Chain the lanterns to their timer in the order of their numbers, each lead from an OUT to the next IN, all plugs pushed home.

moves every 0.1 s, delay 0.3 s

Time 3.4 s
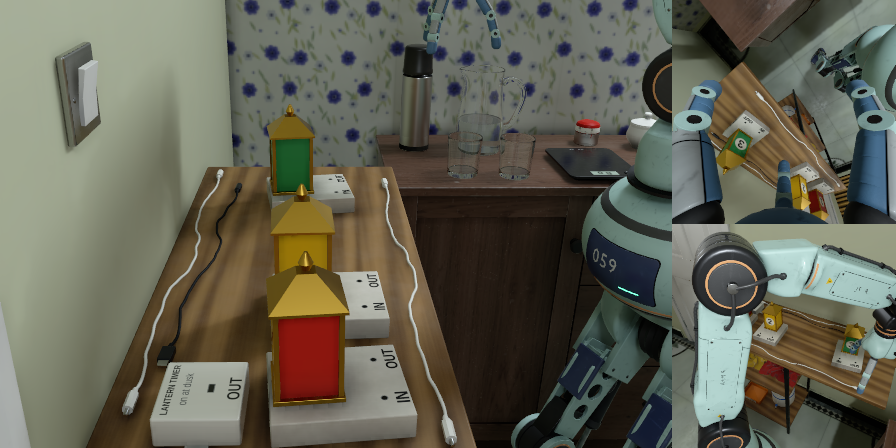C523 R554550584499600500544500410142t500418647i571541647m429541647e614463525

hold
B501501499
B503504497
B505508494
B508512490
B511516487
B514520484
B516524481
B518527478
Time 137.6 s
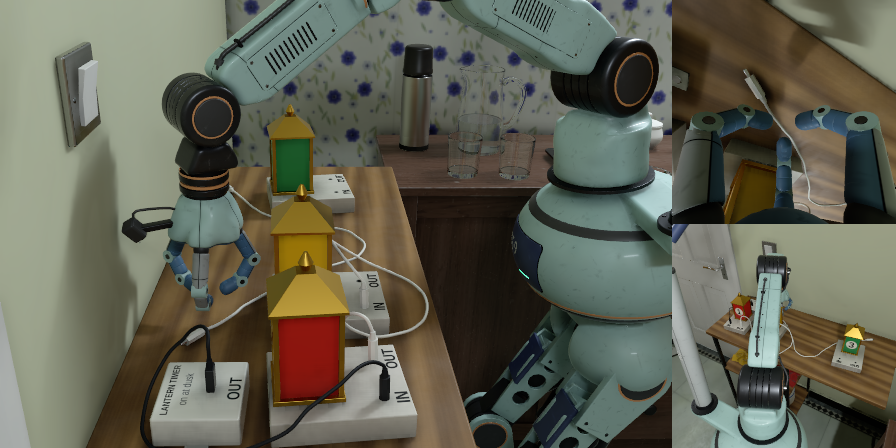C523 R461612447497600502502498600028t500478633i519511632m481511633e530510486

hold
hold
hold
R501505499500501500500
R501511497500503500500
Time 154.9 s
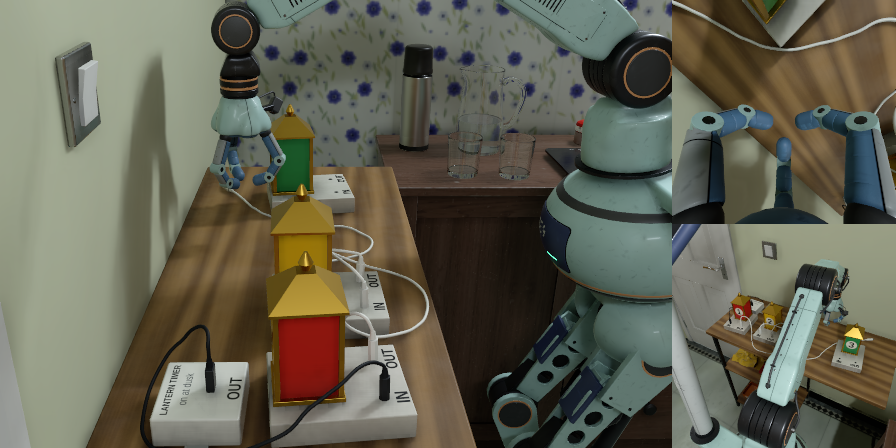C523 R462600522500600499549499413028t500478633i519511632m481511632e543503532

R488510533500494502500
R493510532501496501500
R497509531501495501500
R499508529500492501500
R500508528500489500500
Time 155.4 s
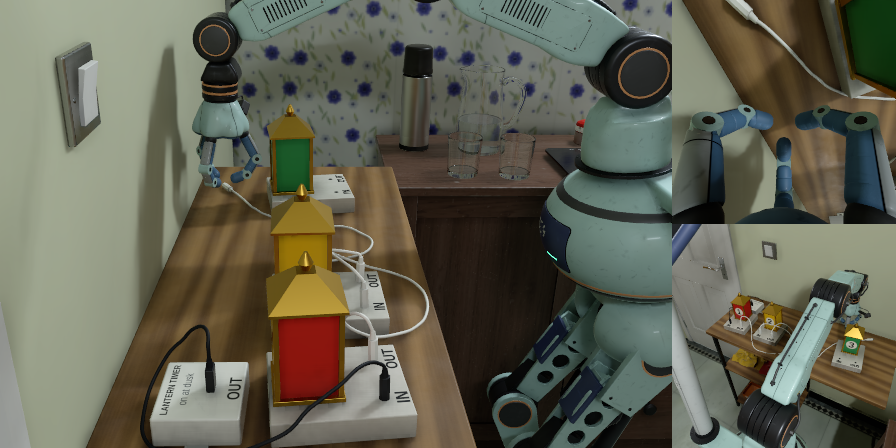C523 R451606541496600499568502427028t500478633i519511632m481511632e536515541

R500508527501488500500
R500508526501488500500
R501507525500488499500
R501506523499489499500
R501505520499490500500
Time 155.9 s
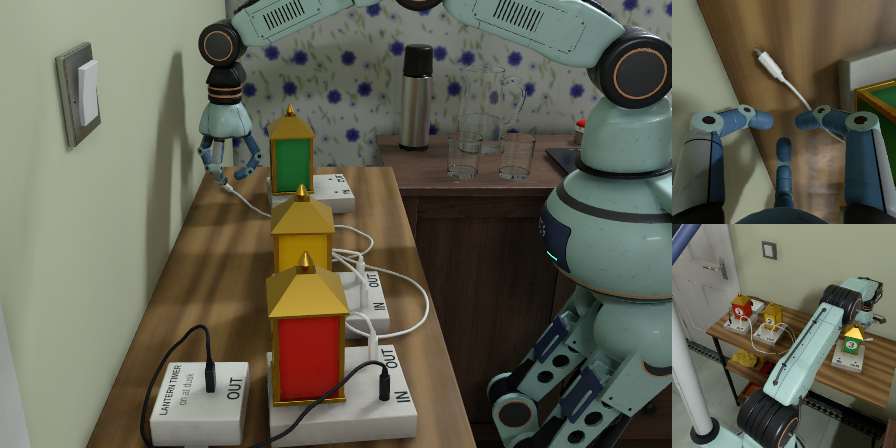C523 R450610557496600499580503440028t500478633i519511632m481511632e535519548

R500503513
R500501505500498500500
hold
hold
hold
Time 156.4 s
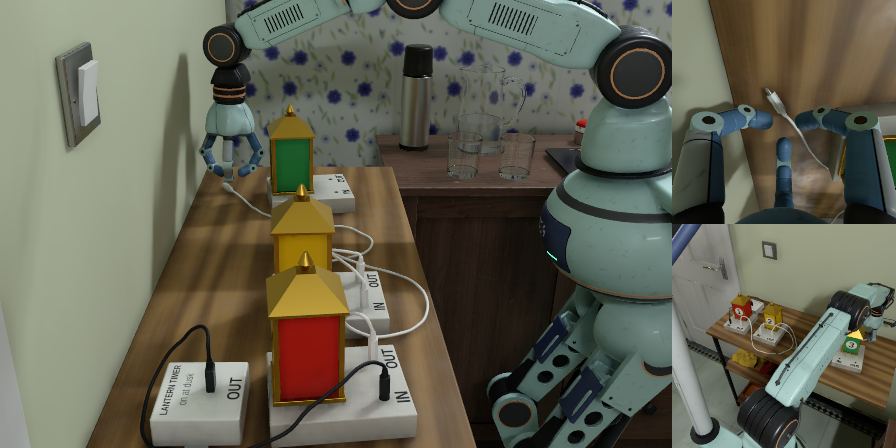C523 R451613567497600497589502454028t500478633i519511632m481511632e534523555

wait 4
R500500499
hold
hold
hold
R499505497
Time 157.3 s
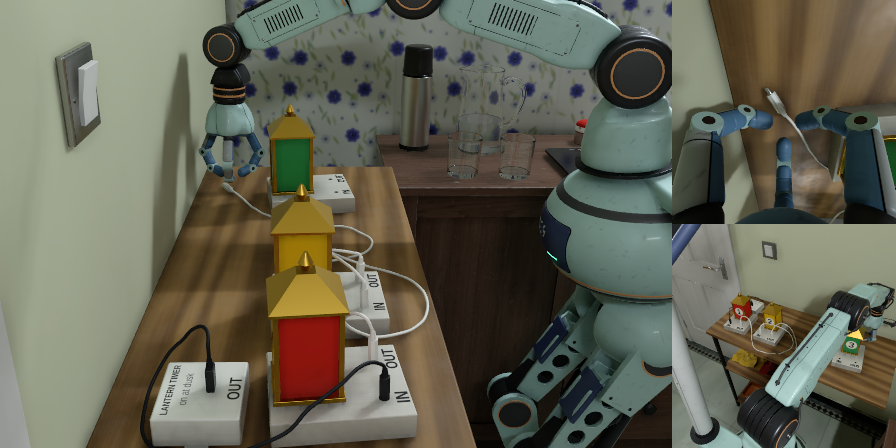C523 R451613566497600497589501454028t500478633i519511632m481511632e534523555

R499511495500499500500
R499514496
R499513498500499501500
R500513499
R500512499
R500507500
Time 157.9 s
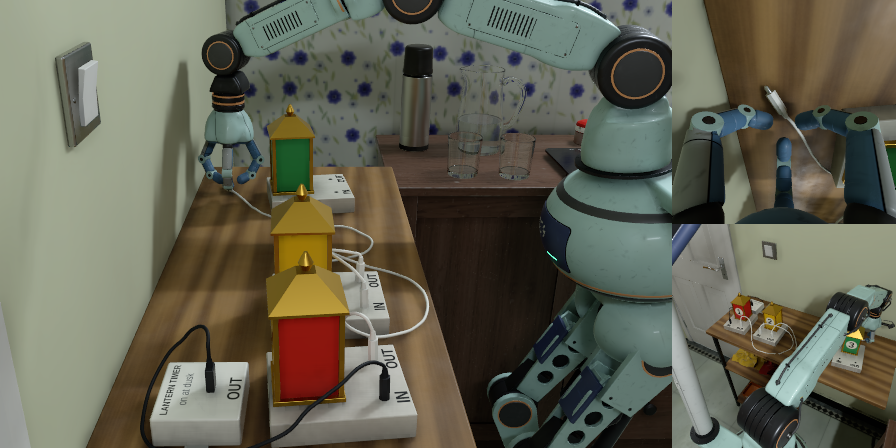C523 R450617565497600497589501455028t500478633i519511632m481511632e533526554

R500502500
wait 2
R500501500t500505500i497498501m504498500
R500500500
Rt500505500i497498501m504498500
Rt500504500i497498501m504498500
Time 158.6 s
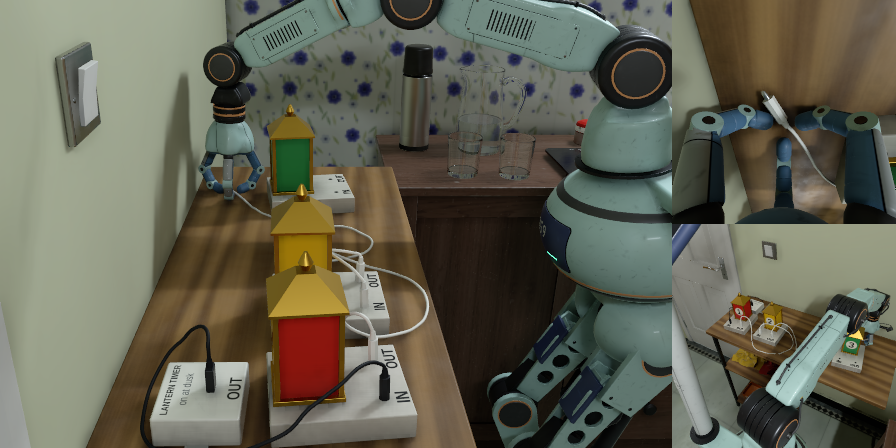C523 R450621564496600498589502455028t500478633i519511632m481511632e533527554

Rt500503500i496498500m504498500
Rt500504500i496498500m504498500
Rt500504500i496498500m504497500
Rt500504500i496498501m504497500
Rt500504500i496498501m504497500
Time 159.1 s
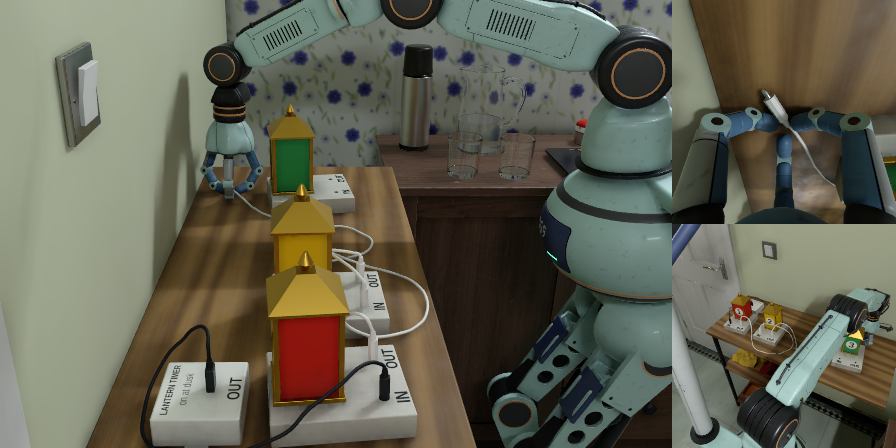C523 R450621564496600497589502455015t500485633i514508632m486508632e533527554

Rt500505500i501500500m505498500
Rt500500499m505498500
Rt500499499m505497499
Rm505497500
Rm505497499
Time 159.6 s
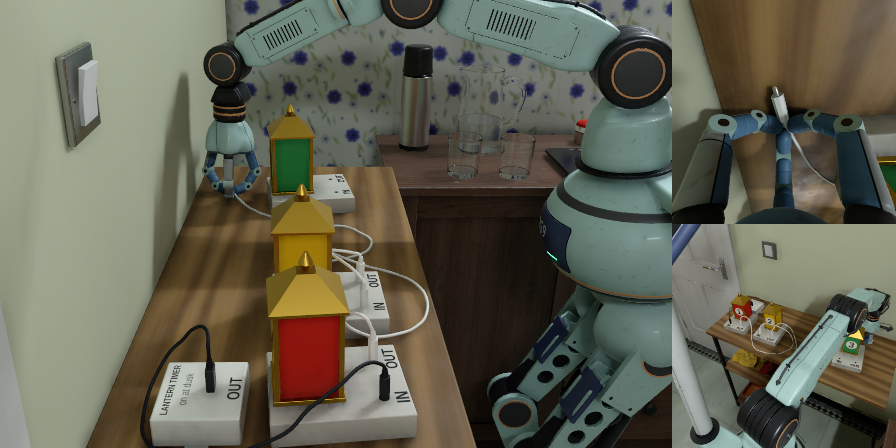C523 R450621564496600497589502455006t500490633i511507633m491505633e533527554

Rm505497499
Rt500502499i498499499m502499498
Rt500504498i495498497m504498496
hold
hold
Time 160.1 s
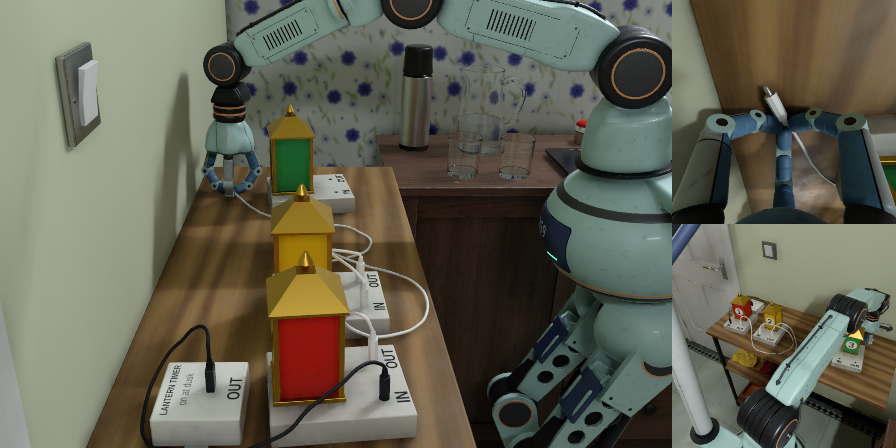C523 R450621564496600497589502455004t500489633i513507632m496502633e533527554

R500495500i497499498m504498497
R500489499t500502499i496498498
R500485492501504500500t500501499i497499499m503498498
R500484484501509500500
R500484479501512500500
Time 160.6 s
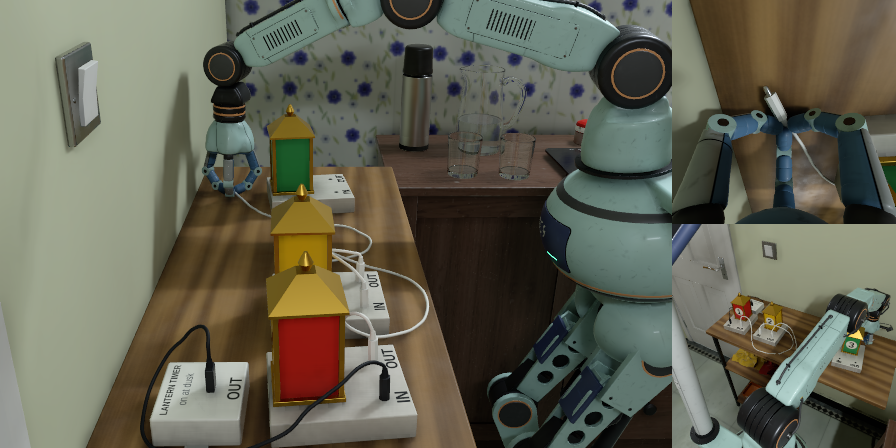C523 R450620564496600497589502455003t500490632i512506632m496502633e533527554

R500485475501513500500t500502499
R499485472500515500500
R500487469499516500500
R501488466499513500500
R502489464500510500500
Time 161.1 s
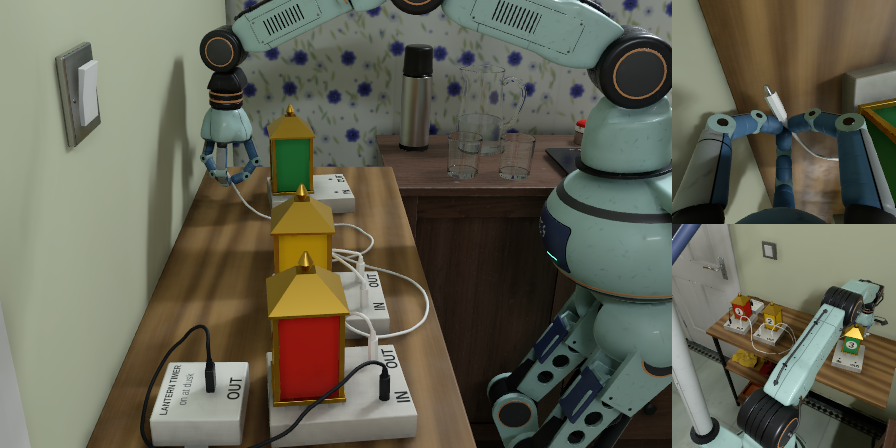C523 R450612556496600500581503441003t500490632i512506632m496502633e534520549

R505490462500508500500
R508490461499508499500
R514489461499513498500
R520489461499520498500
R525490466500528498500
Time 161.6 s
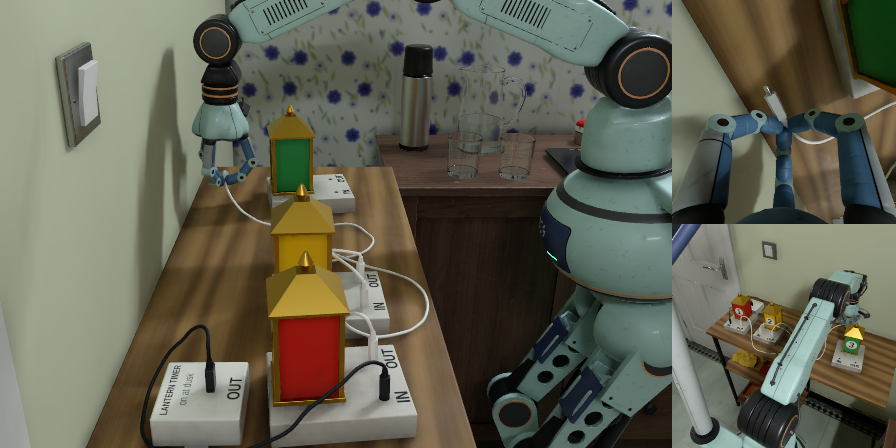C523 R451605537496600500565503424003t500490632i512506632m496502633e536515539

R528491472500533498500m504498497
R530492482499536498500t500503499i496498498
R530492491499538499500t500503498i496498497m505497496
R529493497500537500500i495498497
R529495499501537501500t500504497i494497496m506496495
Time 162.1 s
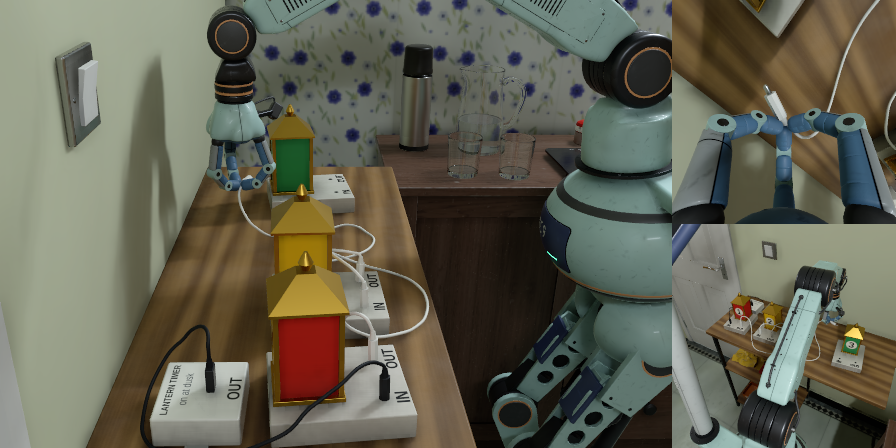C523 R463600518499600500528501404003t500490632i512506632m496502633e543504530

R528496500501537502500
R528496500501537502500
R527496500501537503500
R527497500501538504500
R526497501501537505500
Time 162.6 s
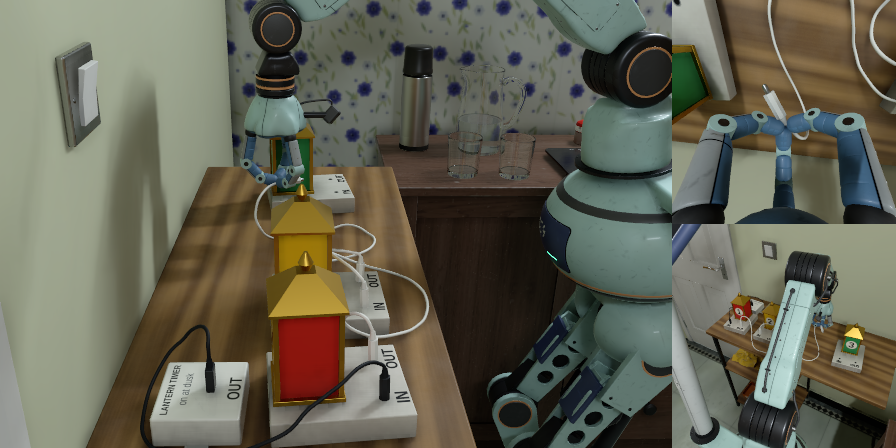C523 R479597515497600501458500409001t500491631i512506632m496502632e554490529

R526497502501536506500
R526497505501536508500
R525498509502536511500
R524498514502535514500
R523499518503534516500t500504501i500501500m504498500
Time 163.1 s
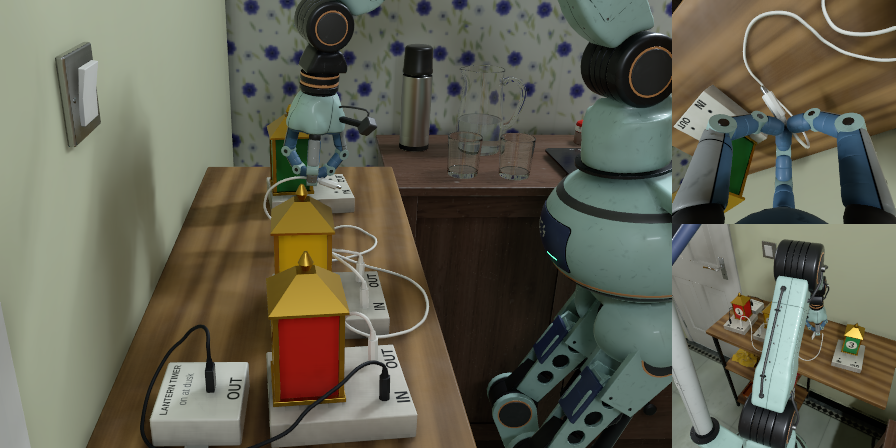C523 R493595516491599507410495456001t500491631i512506632m496502632e565479529

R520499520503530517500
R517499522504526519500
R512500524506519519500t500506499
R507501525507512518500t500507499
R502502526508507516500
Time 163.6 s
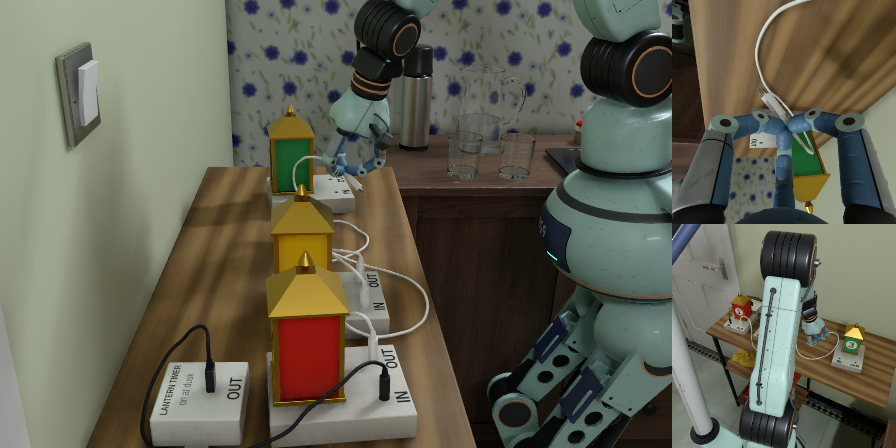C523 R505594524473594521406470516002t500492634i512507633m496503635e577471530

R498503525509503514500t500504496i497498498m505494495
R495505524508501512500t500506495i494496497m509492492
R495505519507501510500t500506495i494496497m509491492
R497503510t500506495m505493492
hold
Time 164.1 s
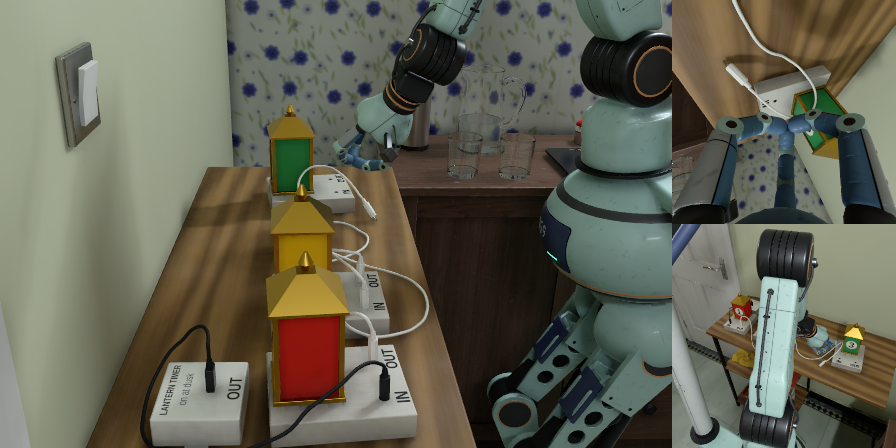C523 R508594539452578540425439528001t500495635i512507632m497506636e579471530

hold
R504497500497493492500t500505496
R508494499495486484500t500499498i499500499m501497496
R509493499494485483500t500489499i505504500m491503498
R507495499495487486500t500483501i510506501m485507499
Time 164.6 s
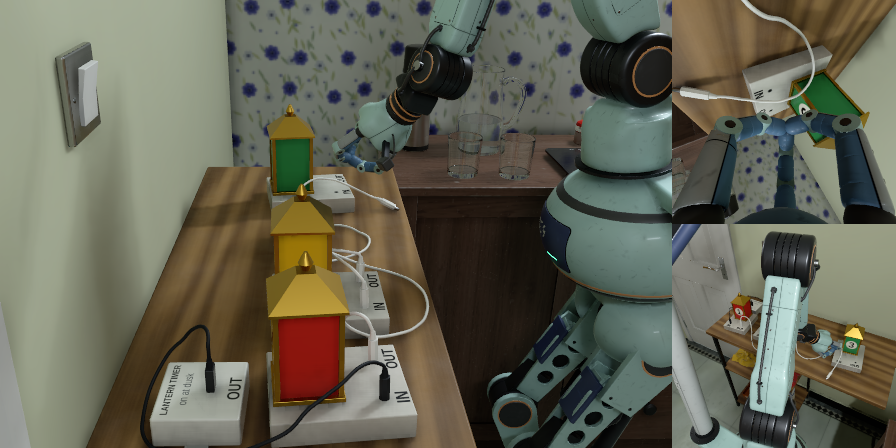C523 R507596544446571545431432524000t500495633i509505631m496505634e575473529

R506496498495488487500t500485500m486507500
R506497499495489487500
R505497499496488487500i503502501
R506498499496487486500m499500500
R506498498495487486500t500501500m500499500
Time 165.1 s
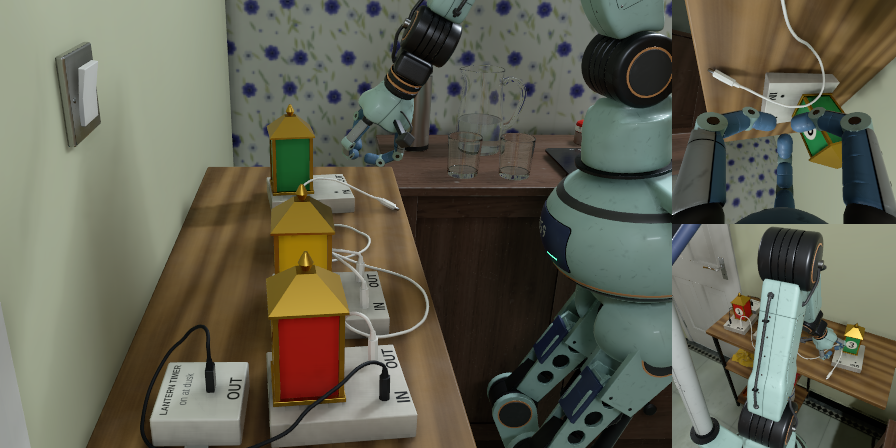C523 R511593543459587526411455510023t500480633i517509632m484510632e585467536

R507499498495488486500
R507499497495487485500
R507500497494486484500
R507500497493484483500
R505500498495488487500
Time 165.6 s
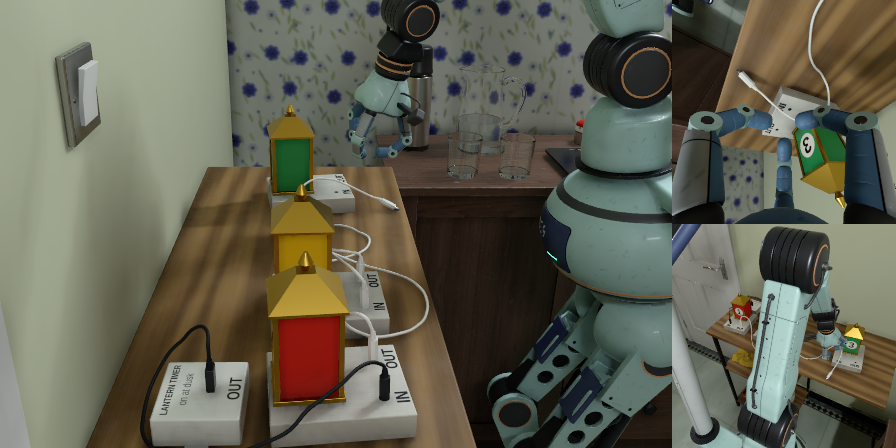C523 R515592542477597511403478492029t500478632i519511633m481512632e586466539

R503500499498495494500
hold
hold
hold
hold
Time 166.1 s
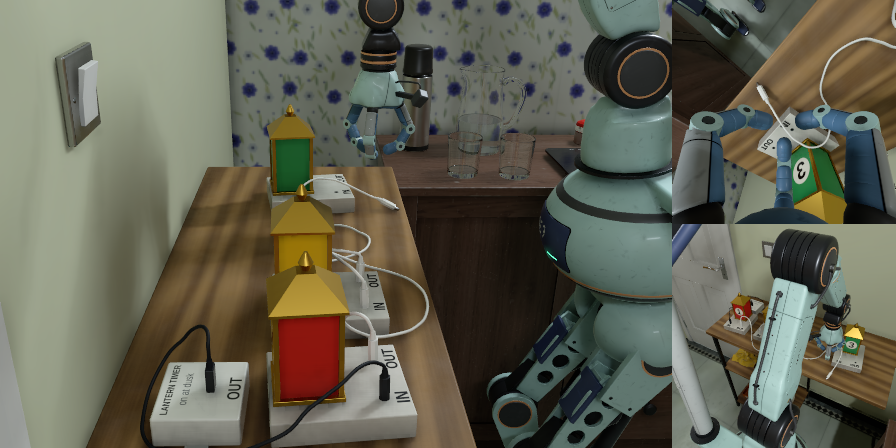C523 R518592540500600499404500472028t500478632i519511633m481511632e581469540

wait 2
R499500500 B499500500
R497500500 B498500500
R496500500 B496500500
R495500500 B495500500
R494500500 B494500500
R492500500 B492500500
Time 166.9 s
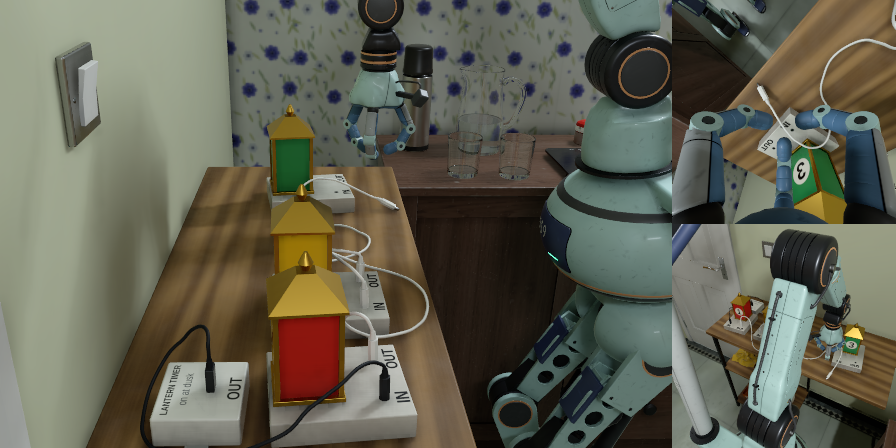C523 R518592540500600500404500472028t500478632i519511633m481511632e581469540

R490500500 B491500500
R490500500 B490501500
R489500500 B489501500
R487500500 B488500500
R487500501 B487500500
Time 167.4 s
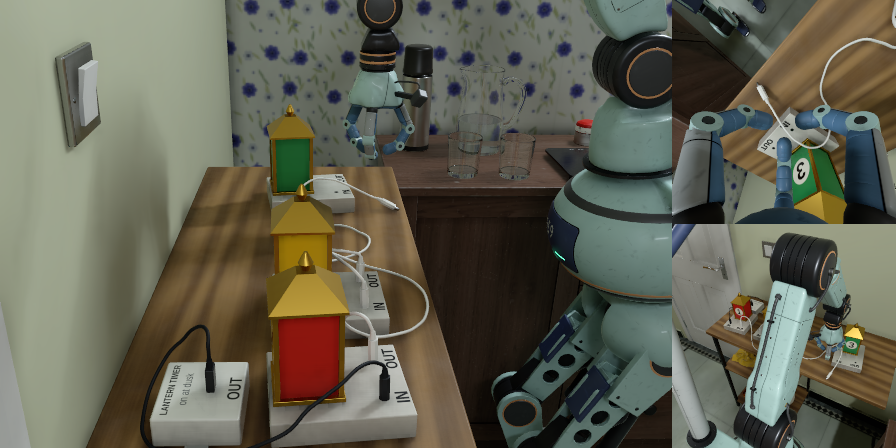C523 R518592540500600500404500472028t500478632i519511633m481511632e582470540

R486500501 B485500500
R485500500 B485500500
R485500499 B485500500
R484501500 B484501500
R483500500 B484501500
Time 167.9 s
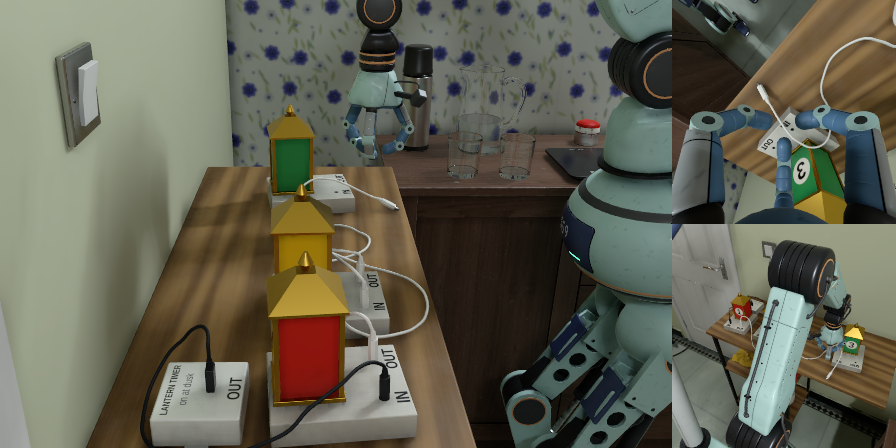C523 R518592540500600499404500472028t500478632i519511633m481511632e584473541

R484500500 B484500500
R483500500 B483500500
R483500501 B483500501
R484500500 B484501501
R484501500 B484501500
